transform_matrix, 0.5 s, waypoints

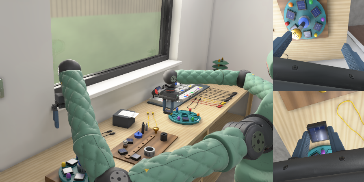R 748 -1 139, 0 0 -100, 92 38 0, 39. L 546 715 310, 0 0 -100, 0 100 0, 110. Base. Camera -464 1154 804, 76 -57 -31, -59 -81 4
right matrix: -0.382 0.924 0.000 0.748 0.924 0.382 0.001 -0.001 0.001 0.001 -1.000 0.139; gripper: 0.039
left matrix: -1.000 -0.002 -0.001 0.546 -0.002 1.000 0.000 0.715 0.001 0.000 -1.000 0.310; gripper: 0.110
base: 0.000 0.000 0.000

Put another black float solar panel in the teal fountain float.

right matrix: -0.355 0.935 -0.003 0.858 0.935 0.355 0.002 -0.159 0.002 -0.002 -1.000 0.110; gripper: 0.033
left matrix: -1.000 -0.002 -0.001 0.546 -0.002 1.000 0.001 0.715 0.001 0.001 -1.000 0.309
